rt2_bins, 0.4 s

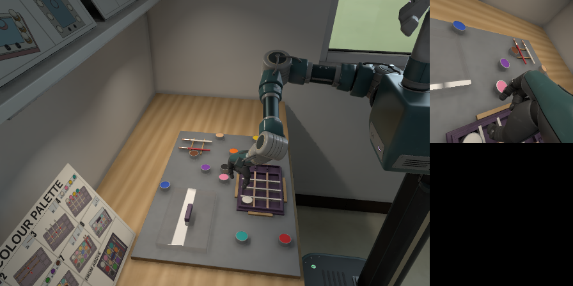R 495 23 82, 2 0 -100, 71 -70 1, 28, tips 15 17 124, 15 77 125, 7 43 72, -10 41 62, -21 39 56. Base. Camera 475 836 798, 10 -81 -57, -99 -13 1

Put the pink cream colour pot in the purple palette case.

0 164 84 120 128 130 128 178 128 128 128 128 128 128 128 128 128 128 128 130 128 128 129 128 128 128
